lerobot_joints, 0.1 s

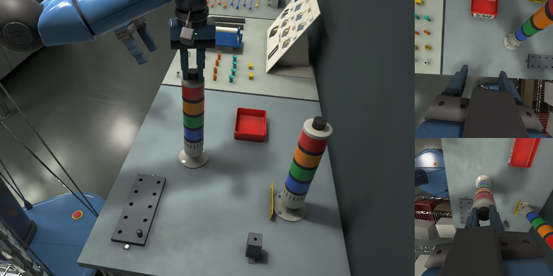R joints -26 50 58 0 -108 -76, 634 53 1115, 0 0 -100, 98 21 0, 25. L joints 6 -4 128 8 -96 -13, 478 228 1063, 47 -8 -88, -17 -98 0, 68. Torso joints 815. Base. Camera 715 -572 1503, -5 72 -69, 100 9 2
{"right_j1.pos": -25.9, "right_j2.pos": 50.1, "right_j3.pos": 58.0, "right_j4.pos": 0.0, "right_j5.pos": -108.1, "right_j6.pos": -76.3, "right_grip.pos": 26, "left_j1.pos": 6.1, "left_j2.pos": -4.3, "left_j3.pos": 127.9, "left_j4.pos": 7.6, "left_j5.pos": -96.0, "left_j6.pos": -13.5, "left_grip.pos": 72, "t1.pos": 815.1, "forward.pos": 0.0, "left.pos": 0.0, "turn_left.pos": 0.0}

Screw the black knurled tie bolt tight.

{"right_j1.pos": -26.0, "right_j2.pos": 50.0, "right_j3.pos": 58.4, "right_j4.pos": 0.0, "right_j5.pos": -108.4, "right_j6.pos": -50.8, "right_grip.pos": 0, "left_j1.pos": 6.1, "left_j2.pos": -4.4, "left_j3.pos": 128.0, "left_j4.pos": 7.6, "left_j5.pos": -96.0, "left_j6.pos": -13.5, "left_grip.pos": 72, "t1.pos": 815.2, "forward.pos": 0.2, "left.pos": 0.0, "turn_left.pos": 0.0}
